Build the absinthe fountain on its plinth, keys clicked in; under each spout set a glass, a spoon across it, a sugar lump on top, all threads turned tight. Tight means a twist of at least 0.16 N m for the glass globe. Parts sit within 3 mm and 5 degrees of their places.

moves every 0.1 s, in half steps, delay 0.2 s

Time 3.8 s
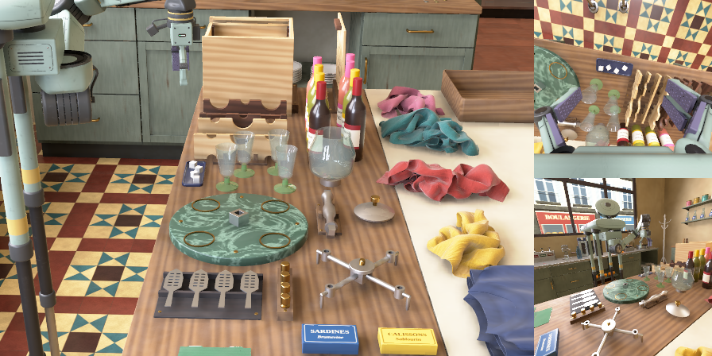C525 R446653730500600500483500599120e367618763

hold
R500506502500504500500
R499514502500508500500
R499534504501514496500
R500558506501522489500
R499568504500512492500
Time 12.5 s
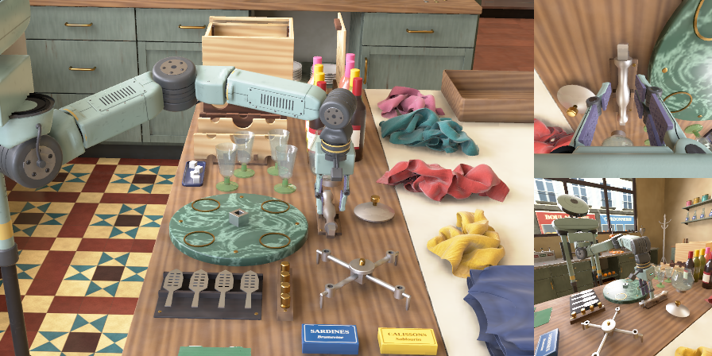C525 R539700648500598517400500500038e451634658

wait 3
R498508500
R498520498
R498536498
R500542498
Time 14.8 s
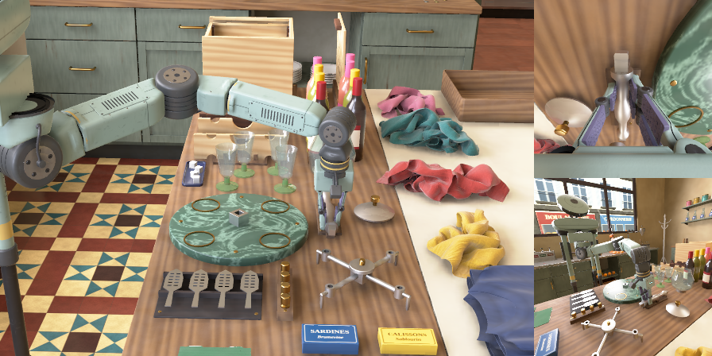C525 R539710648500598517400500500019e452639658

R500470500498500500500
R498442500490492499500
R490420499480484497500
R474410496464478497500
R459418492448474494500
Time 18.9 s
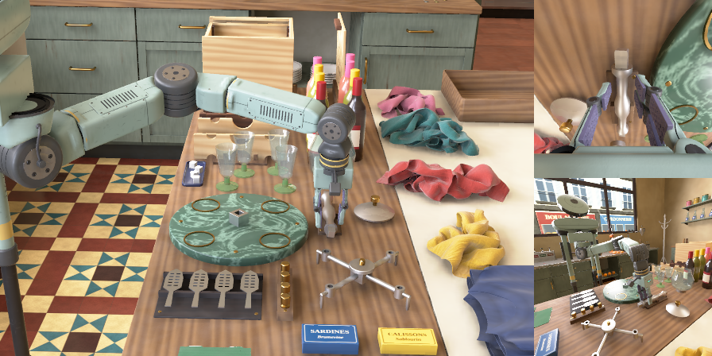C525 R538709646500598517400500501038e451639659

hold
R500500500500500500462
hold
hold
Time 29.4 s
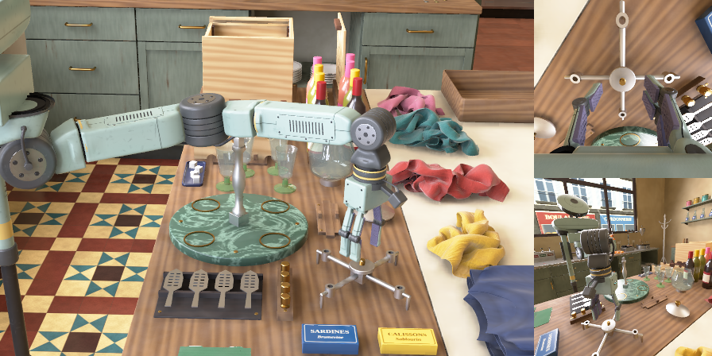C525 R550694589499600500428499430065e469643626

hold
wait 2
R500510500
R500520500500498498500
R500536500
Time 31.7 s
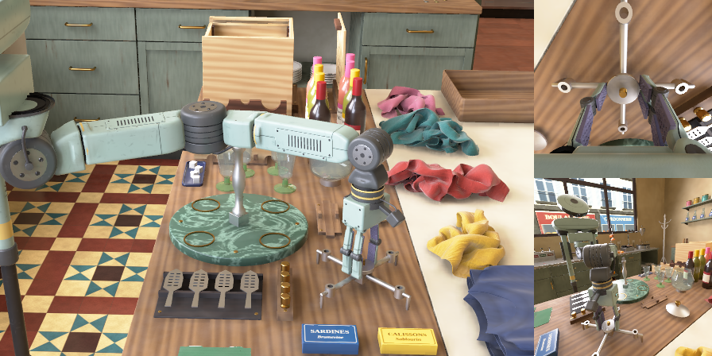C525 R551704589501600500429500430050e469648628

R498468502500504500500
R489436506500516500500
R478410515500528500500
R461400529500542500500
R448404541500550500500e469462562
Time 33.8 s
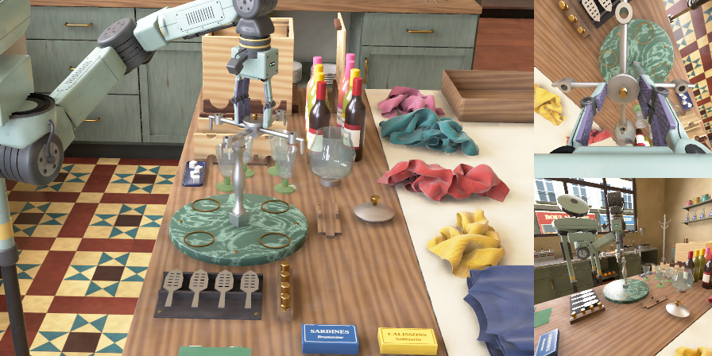C525 R491645639501600500421501561050e415619679

R490506515500508500500
R497502504
hold
hold
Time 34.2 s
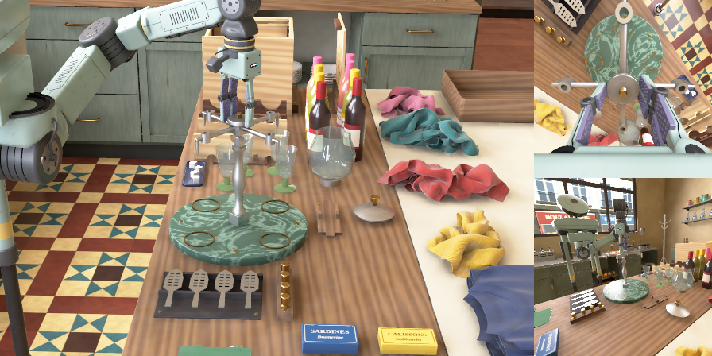C525 R486648646500600499430501571050e409619681

hold
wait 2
R500504500
R498512500
R498518500
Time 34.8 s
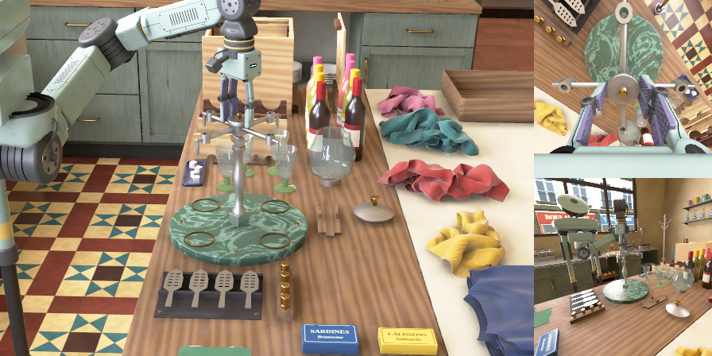C525 R486648646500600499429501571050e409619681

R500516500
R500508500
hold
hold
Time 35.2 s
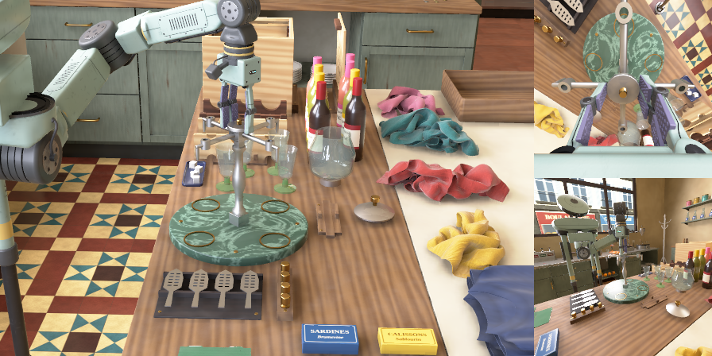C525 R486652646500600499429501571050e409621682

R500504500
R500512500
R500516500
R500514500
R500508500
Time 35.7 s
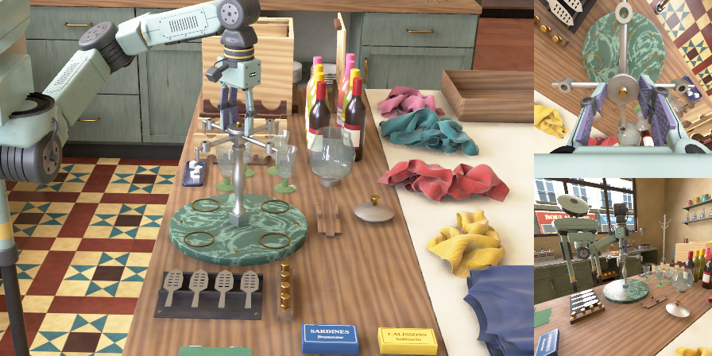C525 R486653646500600499429501571050e409622682

R500502500
hold
hold
R500500500500500500513
hold
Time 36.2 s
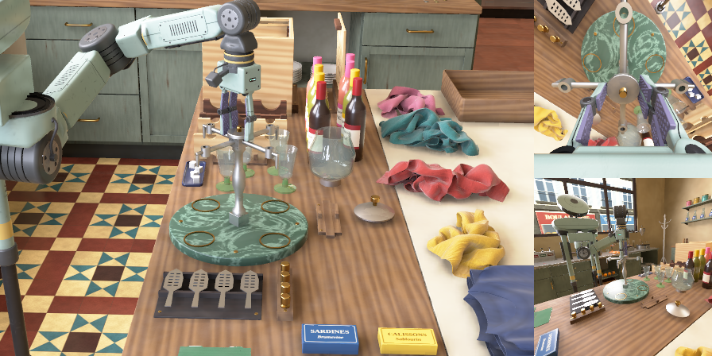C525 R486655646500600499429501571050e408623683

hold
hold
hold
hold
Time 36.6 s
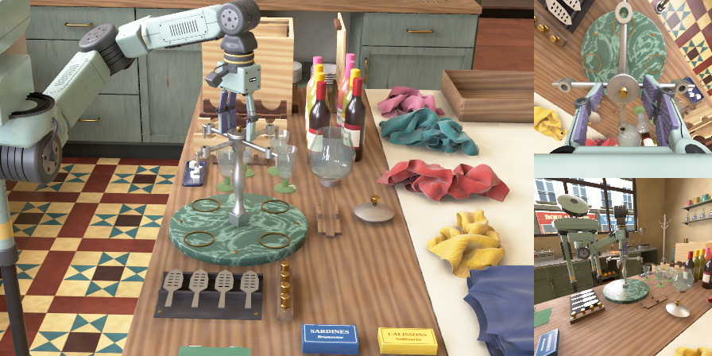C525 R486655646500600499429501571063e408623683

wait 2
R500488500
R500470498500502502500
R507448483495502505500
R516436462490502511500
R530450432486496516500
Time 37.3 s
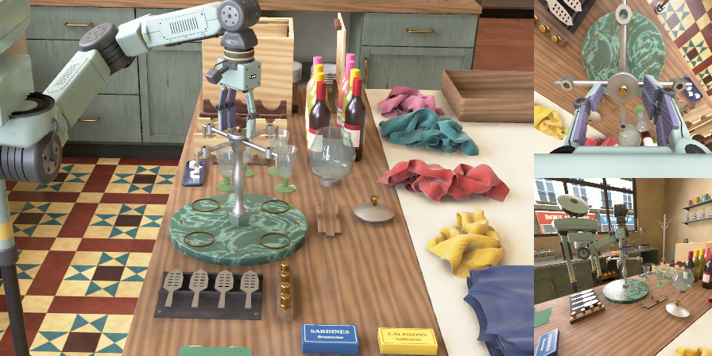C525 R486651645499600499430500571064e411620681

R540476409483488518468
R543504399484480514500e569492458
R541526401489474508500e554498465
R536546408496472501500
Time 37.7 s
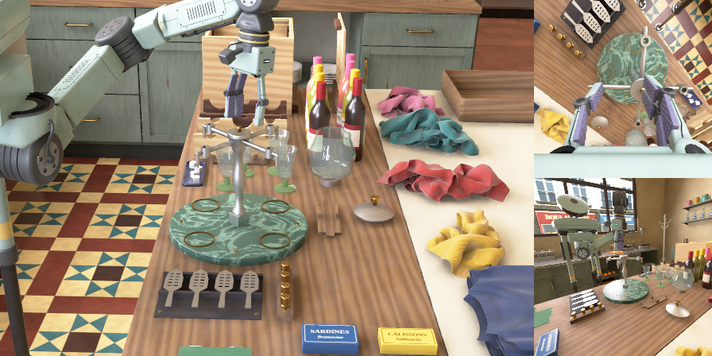C525 R493643630489599488426500567060e425616672

R535562412502470498500
R532574420509470495500
R527580423511470492500
R523586427513470492500e539524479
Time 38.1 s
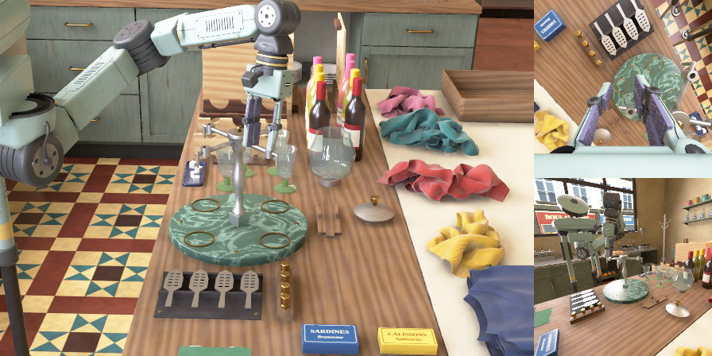C525 R500653611490598484414499551031e434617666

R520586430513470492500e546530474
R521588428513470494500
R520586430513472494500
R518584430511472496500
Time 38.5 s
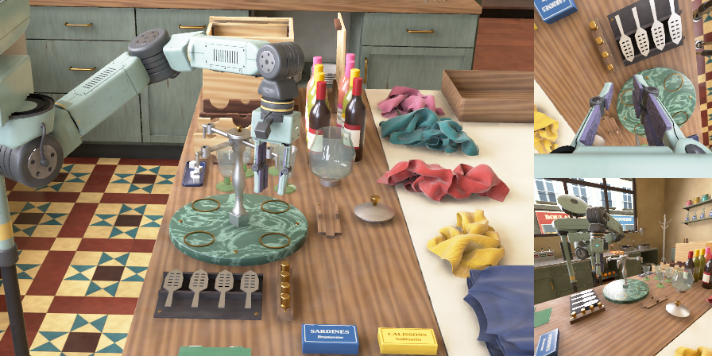C525 R505671595497600493405499531032e443622660

R518584430508474497500
R518580432504476499500
R515572438502478498500
R511552455500482498500
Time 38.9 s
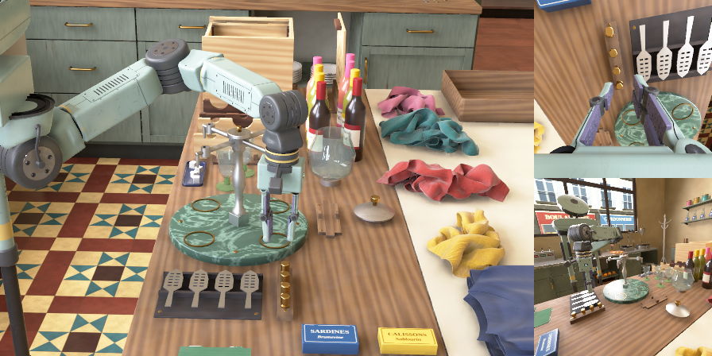C525 R509688581499600500401499512032e454625649

R508532473498488498500
R504516488
hold
hold
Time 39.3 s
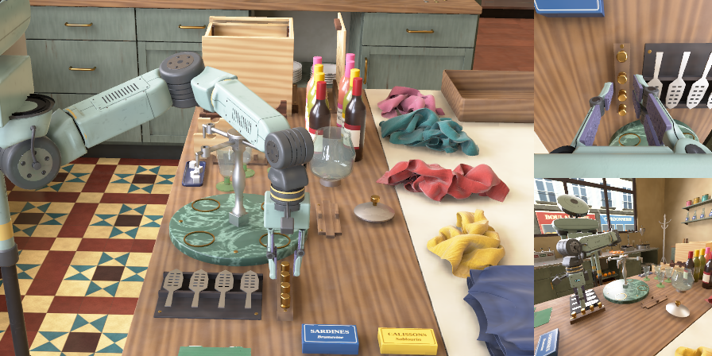C525 R512698572500600500400500500032e458629644

hold
hold
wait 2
R500516500
R502534502
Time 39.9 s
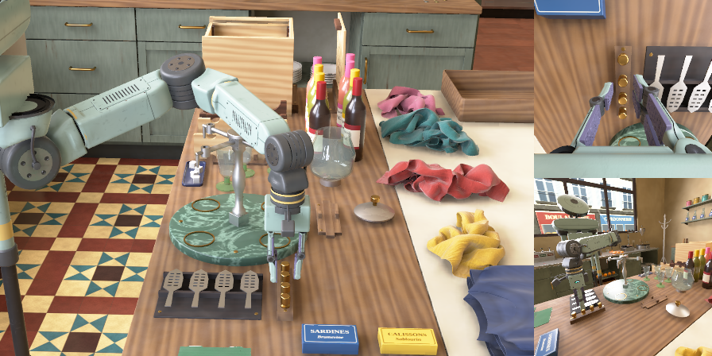C525 R512698572500600500400500500032e458629645

R502544502500500502500
R500540500
R500524498
hold
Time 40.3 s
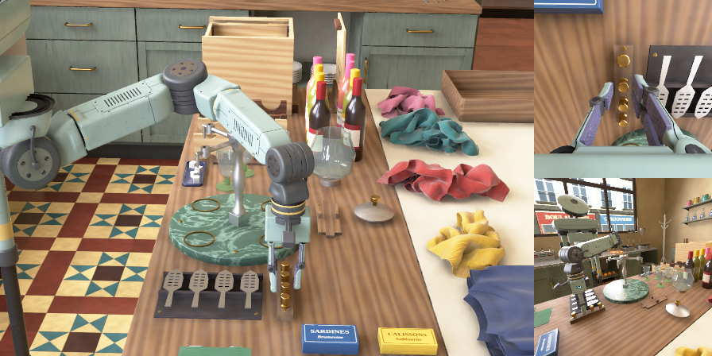C525 R512706572499600500400499500032e459632645

R500500500
R500500500500500500468
R500500500
hold
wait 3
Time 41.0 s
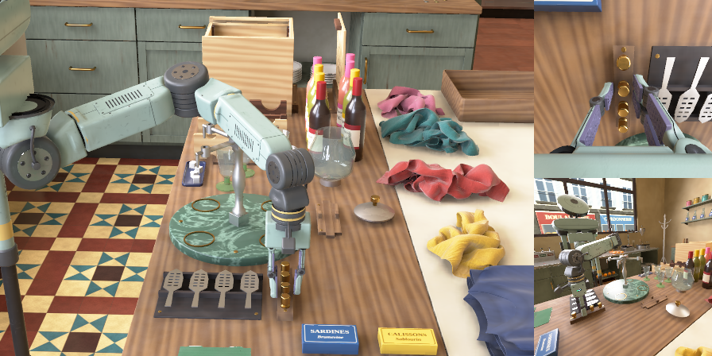C525 R512707572500600500400500500031e459633645

hold
hold
hold
hold
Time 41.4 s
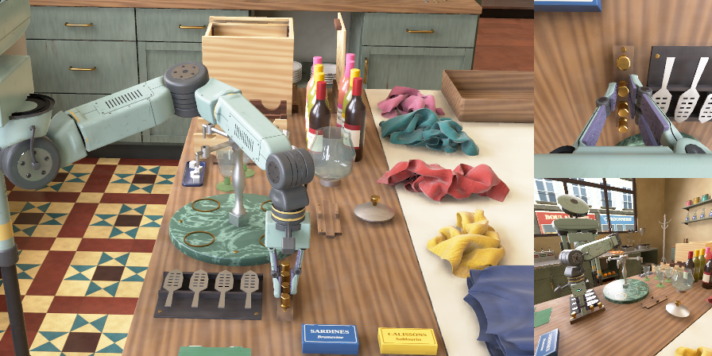C525 R512707572500600500400500500017e459633645

hold
hold
R500484500
R500466502
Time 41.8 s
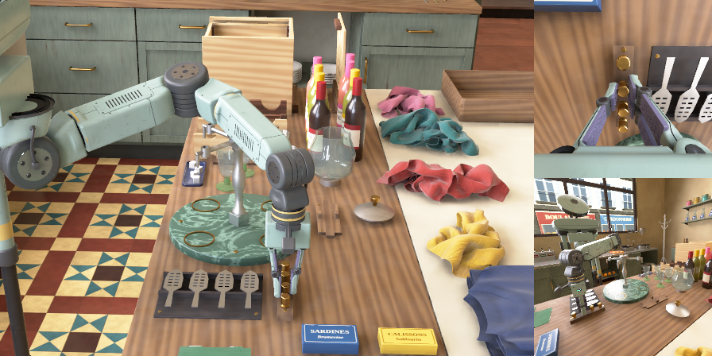C525 R512707572500600500400500500017e459633645

R499436508498494500500
R498412516494484499500
R497400534492472499500
R495398550492462499500e461480547
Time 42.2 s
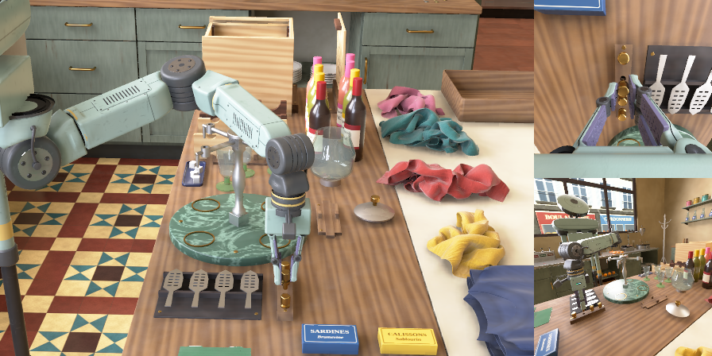C525 R512695574500600498400500495017e456627646

R493404562496454499500e461486547
R492408570500446502500e466490539
R491410574505442505500e466474525
R491412575507440505500
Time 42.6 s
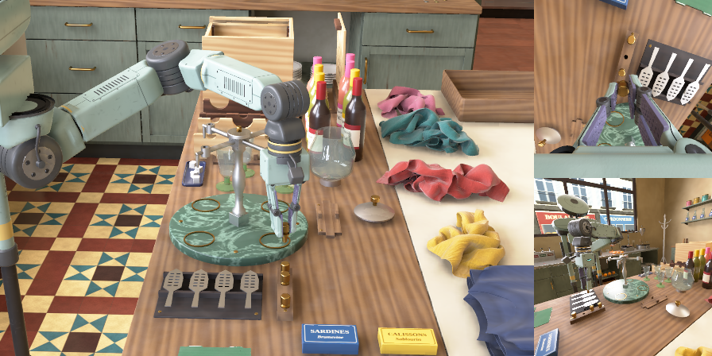C525 R510674586502600495407500463017e448623656

R488414579509440505500
R488420583507440505500
R486426593505440505500e464480523
R484436597502442502500e463494531
